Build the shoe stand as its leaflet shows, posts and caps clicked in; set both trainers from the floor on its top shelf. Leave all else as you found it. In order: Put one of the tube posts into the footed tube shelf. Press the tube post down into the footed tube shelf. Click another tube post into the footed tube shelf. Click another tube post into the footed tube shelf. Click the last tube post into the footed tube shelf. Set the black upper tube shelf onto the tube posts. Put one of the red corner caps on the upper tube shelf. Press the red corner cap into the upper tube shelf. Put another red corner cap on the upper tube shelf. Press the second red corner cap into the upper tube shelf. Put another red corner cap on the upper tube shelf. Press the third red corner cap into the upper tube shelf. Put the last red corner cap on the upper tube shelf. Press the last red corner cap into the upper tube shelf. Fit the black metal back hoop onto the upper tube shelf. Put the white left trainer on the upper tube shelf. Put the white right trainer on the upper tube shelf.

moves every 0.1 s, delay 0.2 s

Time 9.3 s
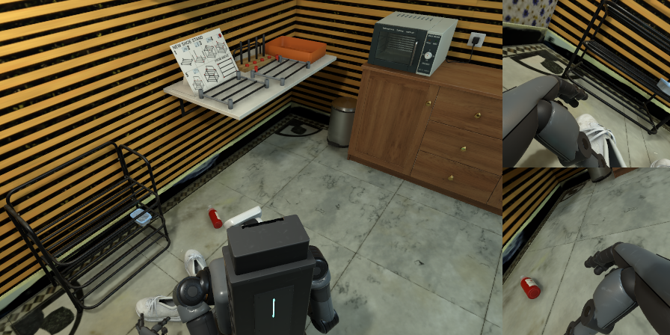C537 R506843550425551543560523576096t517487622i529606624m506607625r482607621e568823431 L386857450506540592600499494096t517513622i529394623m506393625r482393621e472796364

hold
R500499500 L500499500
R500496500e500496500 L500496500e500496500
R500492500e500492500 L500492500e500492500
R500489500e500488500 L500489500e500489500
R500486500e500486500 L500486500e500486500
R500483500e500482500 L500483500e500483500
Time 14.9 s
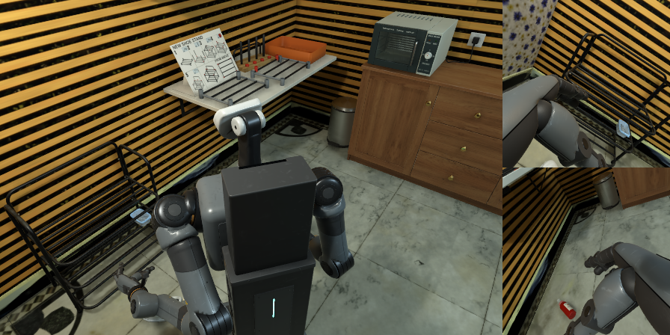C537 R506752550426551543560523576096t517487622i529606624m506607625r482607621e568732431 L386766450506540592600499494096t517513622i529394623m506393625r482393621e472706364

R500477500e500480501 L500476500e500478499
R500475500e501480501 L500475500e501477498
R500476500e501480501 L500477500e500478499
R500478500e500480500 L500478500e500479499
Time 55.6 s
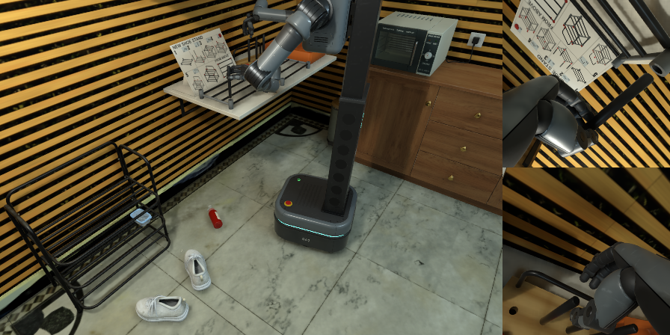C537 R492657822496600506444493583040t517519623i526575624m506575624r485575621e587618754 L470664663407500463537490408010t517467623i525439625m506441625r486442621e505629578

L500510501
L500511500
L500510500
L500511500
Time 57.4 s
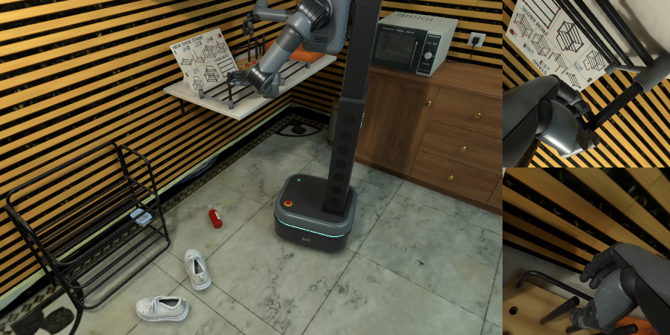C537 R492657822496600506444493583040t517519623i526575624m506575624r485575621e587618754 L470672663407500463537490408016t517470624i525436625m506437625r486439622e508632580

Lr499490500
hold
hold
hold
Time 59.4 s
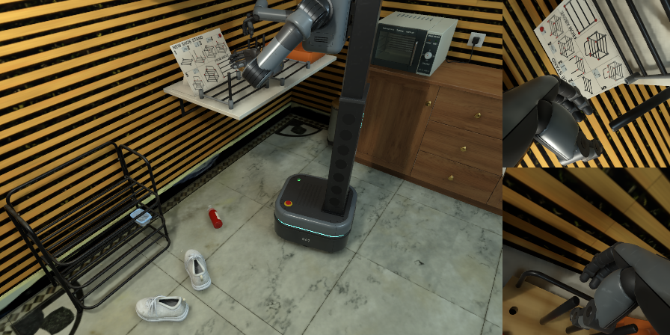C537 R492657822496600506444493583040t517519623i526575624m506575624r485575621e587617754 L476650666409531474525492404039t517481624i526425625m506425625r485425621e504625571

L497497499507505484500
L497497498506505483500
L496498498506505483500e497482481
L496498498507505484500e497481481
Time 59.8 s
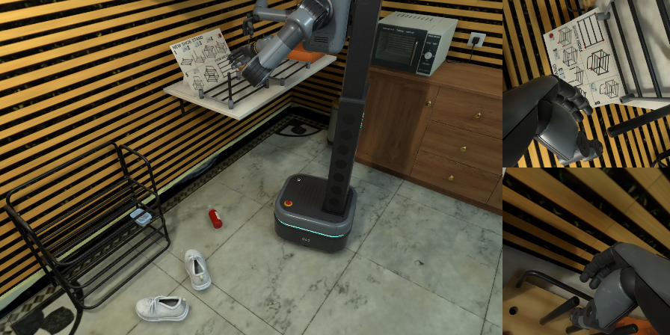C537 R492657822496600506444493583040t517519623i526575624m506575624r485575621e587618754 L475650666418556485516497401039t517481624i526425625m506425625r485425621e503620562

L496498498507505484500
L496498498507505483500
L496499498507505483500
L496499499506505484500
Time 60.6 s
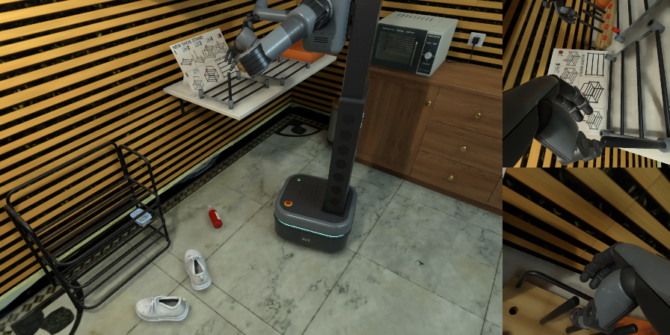C537 R492657822496600506444493583040t517519623i526575624m506575624r485575621e587618754 L473650665455589510502512401039t517481624i526425625m506425625r485425621e502603548

L495500498506505483500
L495500498506505484500
L495501498506505485500
L496501499505504486500
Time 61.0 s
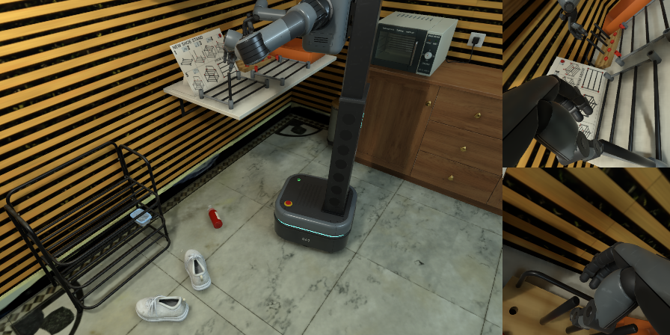C537 R492657822496600506444493583040t517519623i526575624m506575624r485575621e587618754 L472650665480595522498522403039t517481624i526425625m506425625r485425621e500592546

L497500499504503489500
L499499499503502492500e496489503
hold
L501500500
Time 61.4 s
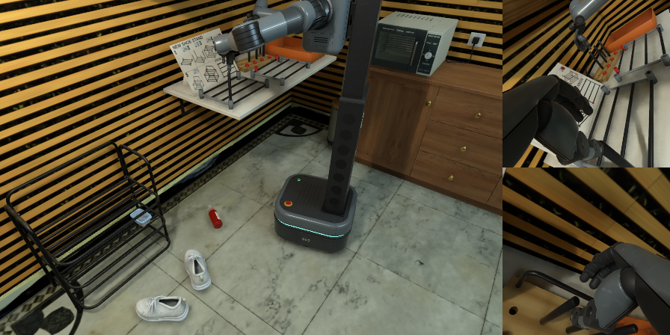C537 R492657822496600506444493583040t517519623i526575624m506575624r485575621e587618754 L471650665499595530497530405039t517481624i526425625m506425625r485425621e496583548

hold
hold
L500509500t500501500i500499500m500499500r500499500
L500517500t500507500i501493500m500493500r499494500
L500520500t500510500i501490500m500490500r499490500
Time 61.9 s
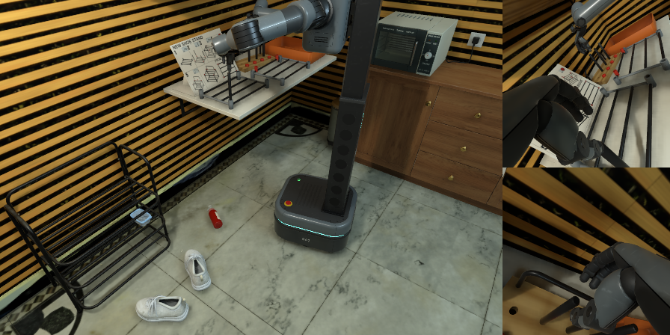C537 R492657822496600506444493583040t517519623i526575624m506575624r485575621e587618754 L471650665501595531497531405039t517481624i526425625m506425625r485425621e496582548

L501520500
L501521499
L501520500
L500520499
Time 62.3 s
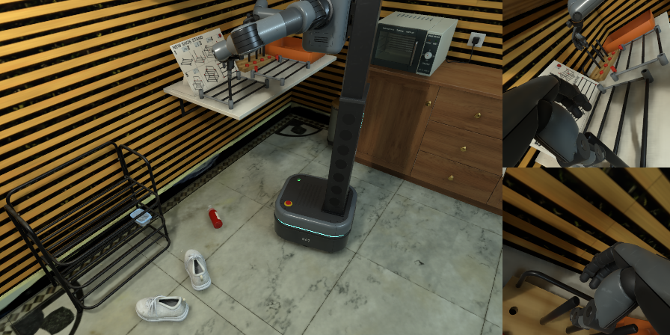C537 R492657822496600506444493583040t517519623i526575624m506575624r485575621e587618754 L471658665501595531497531405056t517490624i527416625m506416625r484416621e495586550

L500520499
L500520500
L500520500
L500519500e499508505
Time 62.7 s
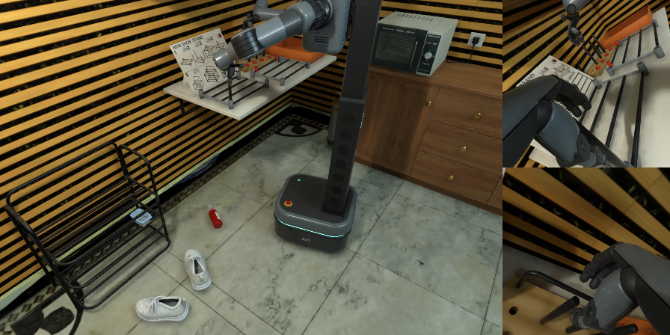C537 R492657822496600506444493583040t517519623i526575624m506575624r485575621e587618754 L471667665501595531497531405059t517491624i527415625m506415625r484415621e495591551

L500518500
L499515500
L499513500
L500516498
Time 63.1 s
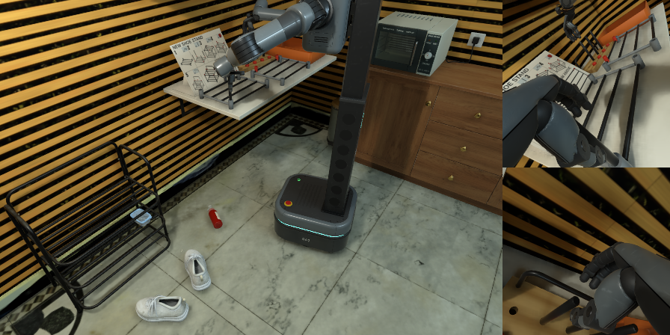C537 R492657822496600506444493583040t517519623i526575624m506575624r485575621e587618754 L471675665501595531497531405059t517491624i527415625m506415625r484415621e495596554

L500520497
L500520497
L500520497
hold
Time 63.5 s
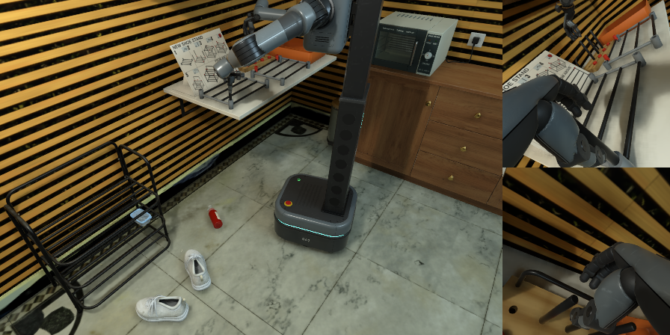C537 R493656822495600506444492583040t517519623i526575624m506575624r485575621e587617754 L470676666499595532497532405059t517491624i527415625m506415625r484415621e495597555

hold
L501521497
L501522497
hold
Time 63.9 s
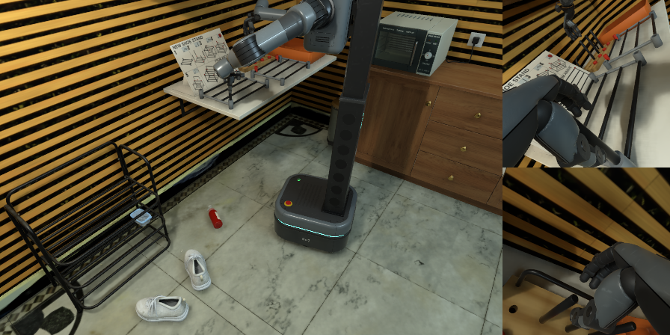C537 R494656822495600506444492583040t517519623i526575624m506575624r485575621e587618754 L470676666499595532496532405059t517491624i527415625m506415625r484415621e495597555

hold
L501509496
L501494495
L500474496e500480490
L501454496e501471487
L503446495e504469485
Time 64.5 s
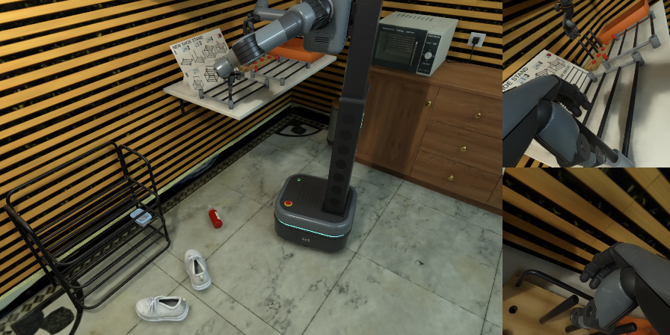C537 R493657823496600506444493583040t517519623i526575624m506575624r485575621e587618754 L470676665500595530497530405059t517491624i527415625m506415625r484415621e495596553

L503448493500499500500e506471486
L500461483500494500500e513472480
L497474471501489500500e522472473
L496487462502485500500
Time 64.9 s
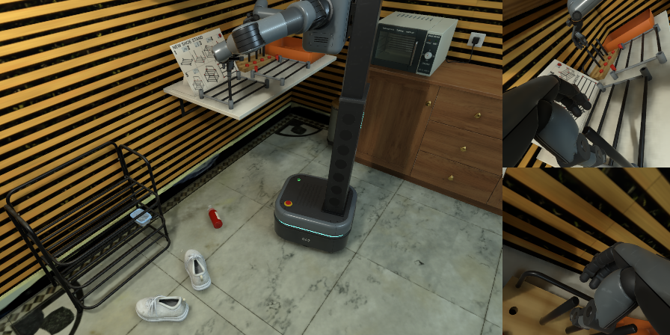C537 R493656822496600506444493583040t517519623i526575624m506575624r485575621e587618755 L471654662500595531498531405059t517491624i527415625m506415625r484415621e497583547

L497496459502484500500
L500500464502486500500
L500501472501488501500
L499503475500490501500
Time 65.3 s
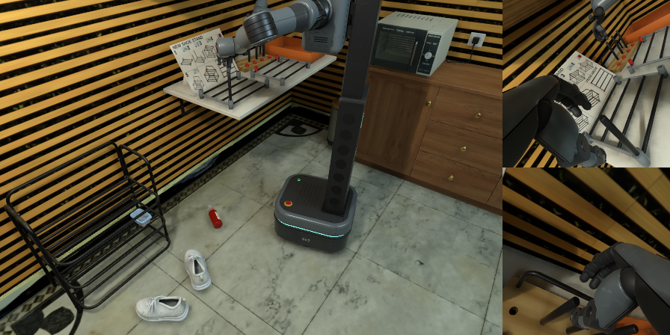C537 R492657822496600506444493583040t517519623i526575624m506575624r485575621e587618754 L469647647493595532517532407059t517491624i527415625m506415625r484415621e509573535

L498505476501490500500
L498505476501490500500
L498506475501490500500
L498507473501490501500
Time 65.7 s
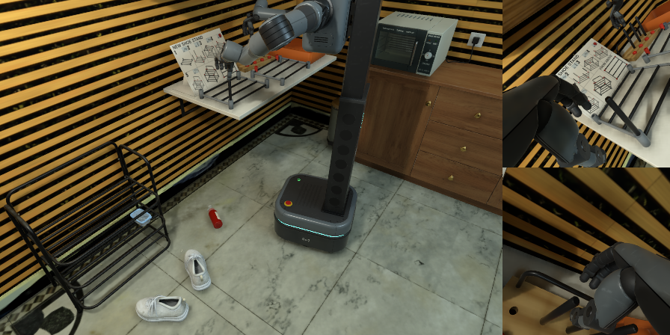C537 R492657822496600506444493583040t517519623i526575624m506575624r485575621e587618754 L468647635487594531532534412059t517491624i527415625m506415625r484415621e521575527

L498510468501487501500
L497514463501485501500
L497517458501483501500
L496518456501482501500
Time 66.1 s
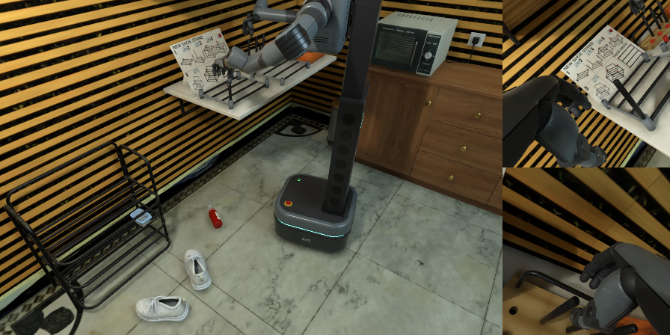C537 R492657822496600506444493583040t517519623i526575624m506575624r485575621e587618754 L467650623481593530546536419059t517491624i527415625m506415625r484415621e534582521

L496519455501482501500
L497519456501483501500
L497519457501483501500
L496518458501482501500
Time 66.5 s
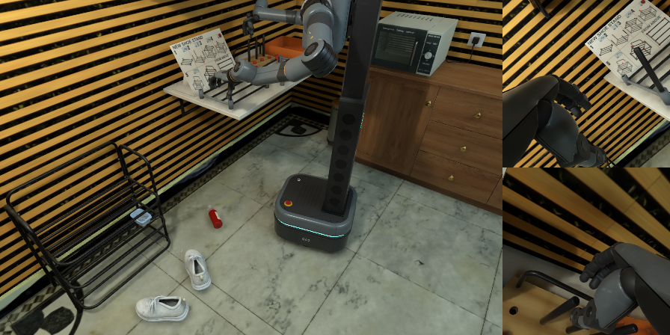C537 R492657822496600506444493583040t517519623i526575624m506575624r485575621e587618754 L465658604473593526565538435059t517491624i527415625m506415625r484415621e556594519

L496517460501483501500
L497516463501485501500
L497513471500488500500
L497509480500491500500
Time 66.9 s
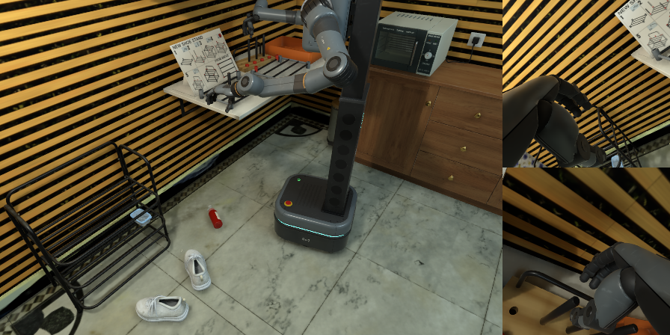C537 R492657822496600506444493583040t517519623i526575624m506575624r485575621e587618754 L463665584465592520580540455059t517491624i527415625m506415625r484415621e574605524

L498504490
hold
hold
hold
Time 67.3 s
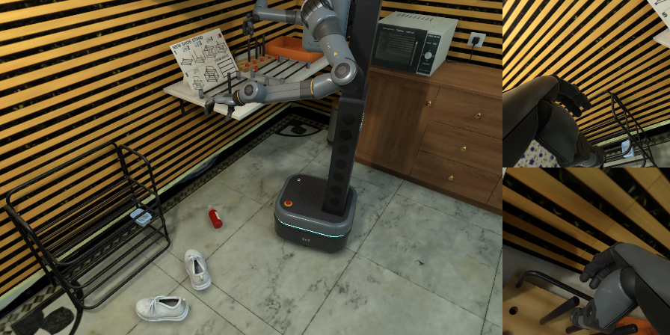C537 R492657822496600506444493583040t517519623i526575624m506575624r485575621e587618754 L462670575463591516585540466059t517491624i527415625m506415625r484415621e580611529

hold
R501512499
R502524499500500499500
R502528499 L500500500
R500524500
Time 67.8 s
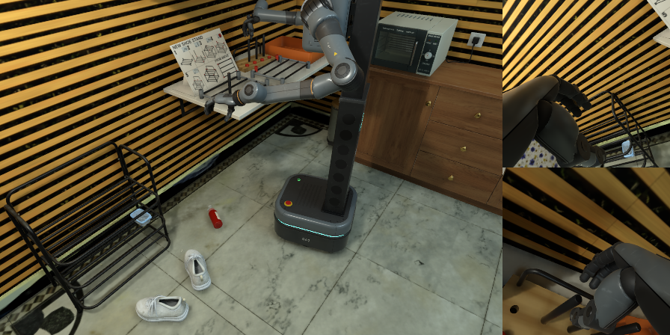C537 R493660822496600506444493583040t517519623i526575624m506575624r485575621e587618754 L462670575463591515585540466059t517491624i527415625m506415625r484415621e580611529

R500515500
hold
hold
Rt500508500i499493500m500493500
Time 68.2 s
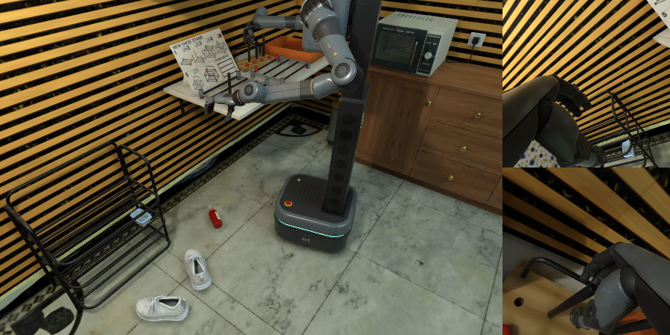C537 R493669822497600506444493583040t517519623i526575624m506575624r485575621e586621752 L462670575463591515585540466059t517491624i527415625m506415625r484415621e580611529

Rt500520500i499489501m500487501
R500500500i499489501m500486500
Ri499489500m500490500
Ri499492499
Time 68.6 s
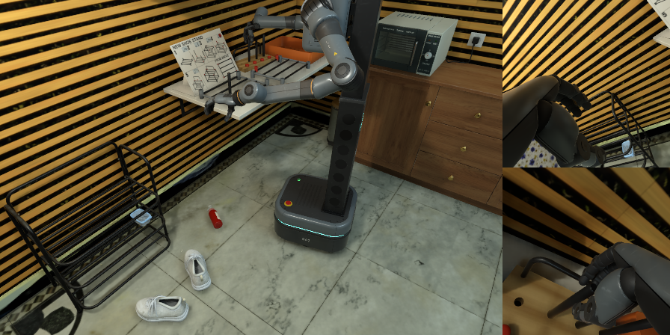C537 R493669822497600506444493583020t517530624i525567625m506566625r485575621e586621752 L462670575463591515585540466059t517491624i527415625m506415625r484415621e580611529

Rt500504500i499492499m500496500
Rt501507499i499489498m500495499
Rt501510497i499490497m500495498
Rt502513495m500495497
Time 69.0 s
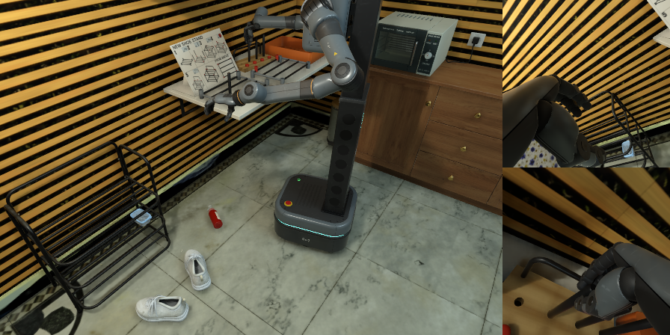C537 R493668822497600506444493583009t516535625i525560626m506560625r485575621e586621752 L462670575463591515585540466059t517491624i527415625m506415625r484415621e580611529

Rt503517493
Rt504519492m500497497
hold
R500497500
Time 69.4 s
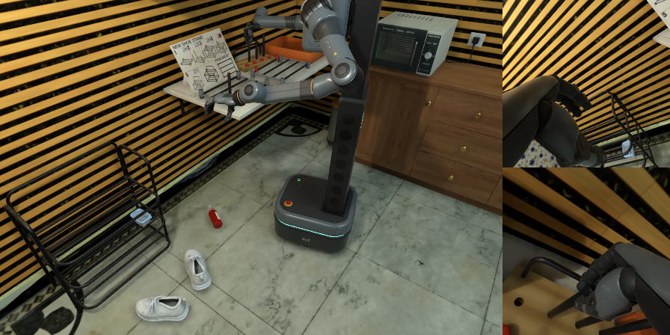C537 R493669822497600506444493583007t516536624i525560625m506559625r485575621e586621752 L462670575463591515585540466059t517491624i527415625m506415625r484415621e580611529

R500486500
R500474500
R500467500
R500464498
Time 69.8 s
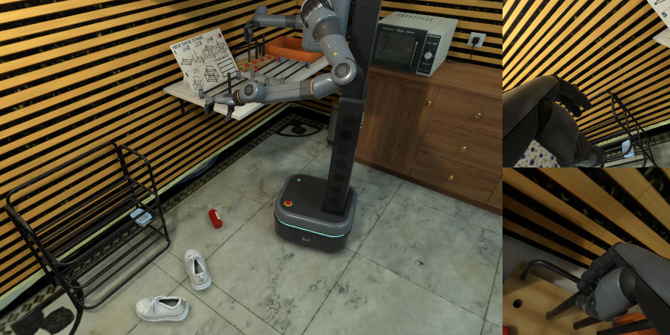C537 R493665822496600506444493583006t517537623i525561626m506560624r485575621e586620752 L462670575463591515585540466059t517491624i527415625m506415625r484415621e580611529

R500464492500498500500e508489508
R500469482499496500500
R500481467499494500500
R499492454500492500500
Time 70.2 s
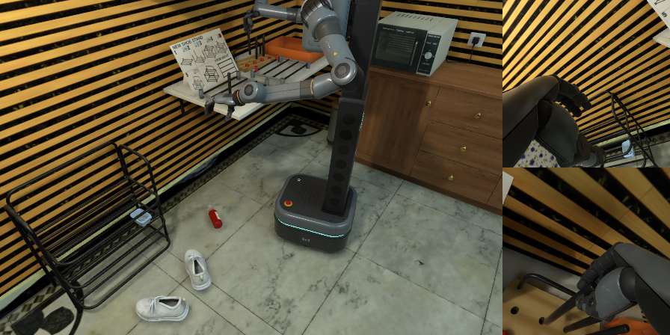C537 R493650820496600506443493582006t517538623i525561626m506560624r485575621e589616755 L462670575463591515585540466059t517491624i527415625m506415625r484415621e580611529

R499498448500492500500
R498499447500491500500
R495500448499490500500
R490500449499491500500
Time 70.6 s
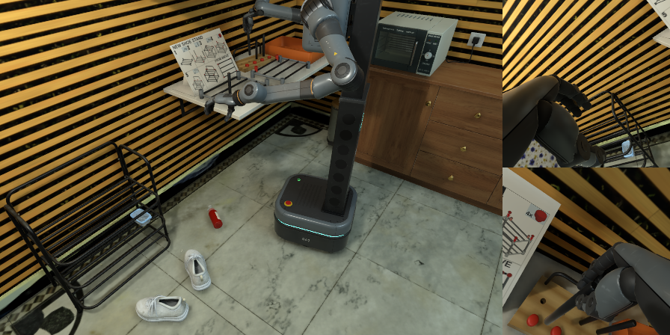C537 R493646799495600506434493574006t517538623i525561626m506560624r485575621e596619754 L462670575463591515585540466059t517491624i527415625m506415625r484415621e580611529

R482500451499491500500e493505497
R475500453500490500500
R471500455500490500500
R469500457499490500500
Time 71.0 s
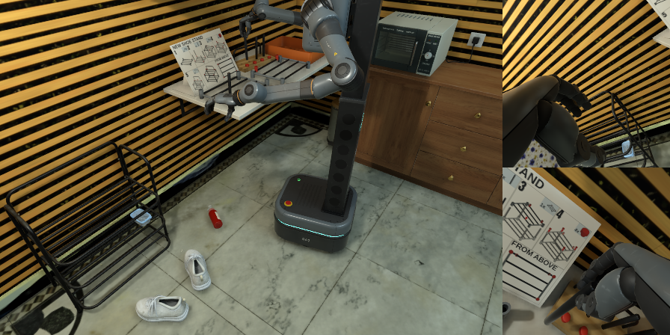C537 R487646777495600505424493564006t517538623i525561626m506560624r485575621e597622752 L462670575463591515585540466059t517491624i527415625m506415625r484415621e580611529

R468500458499490500500
R468500458500491500500
R468499458500491500500
R468499458499490500500
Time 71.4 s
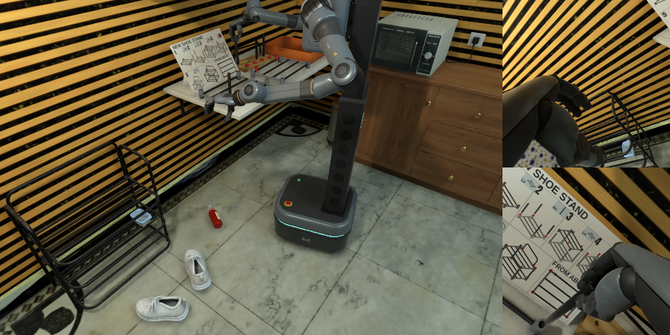C537 R473647758494600504415493552006t517538623i525561626m506560624r485575621e586624749 L462670575463591515585540466059t517491624i527415625m506415625r484415621e580611528

R468499458499490501500
R468500458500491501500
R469500458500491500500e469495488
R469500458500490500500
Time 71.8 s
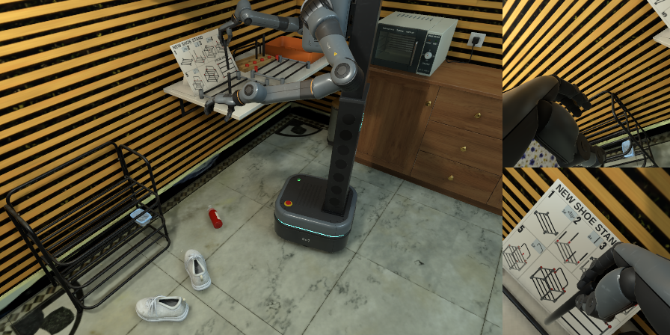C537 R459646740494600502408494539006t517538623i525561626m506560624r485575621e573625745 L462670575463591515585540466059t517491624i527415625m506415625r484415621e580611529

R469499458500490501500
R468499457500491501500
R468500458500491500500
R469501458499491500500
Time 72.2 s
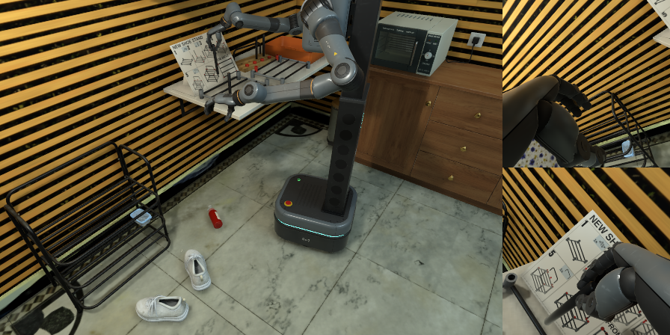C537 R445646721494600502403493525006t517538623i525561626m506560624r485575621e559623738 L462670575463591515585540466059t517491624i527415625m506415625r484415621e580611529

R471503461499492501500
R475508465500493501500
R482514475500496501500
R489517484
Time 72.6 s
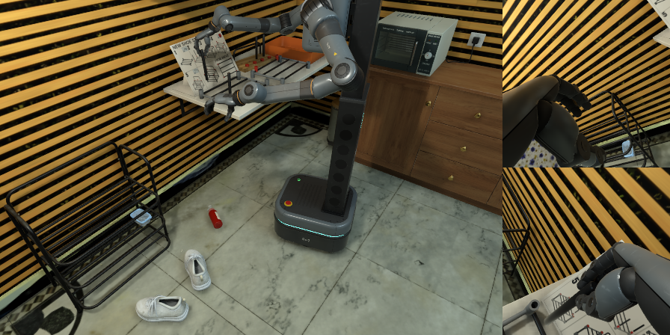C537 R432648703494600501401494513006t517538623i525561626m506560624r485575621e545619728 L462670575463591515585540466059t517491624i527415625m506415625r484415621e580611529

R495512493
hold
hold
hold
